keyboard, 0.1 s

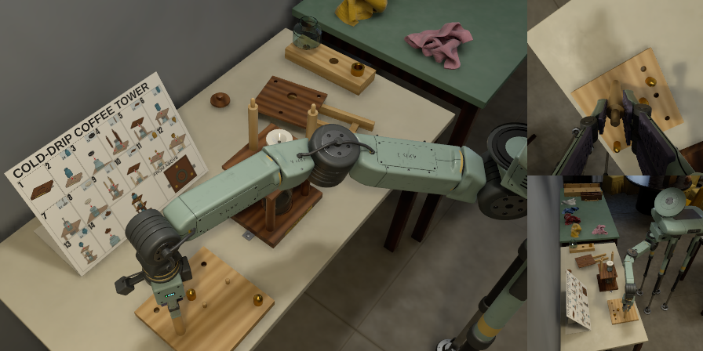R -175 1004 474, 0 100 0, -35 0 94, 20. Base. Camera 1156, 0 78 62, 100 0 0

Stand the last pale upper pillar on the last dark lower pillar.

> r4 x10
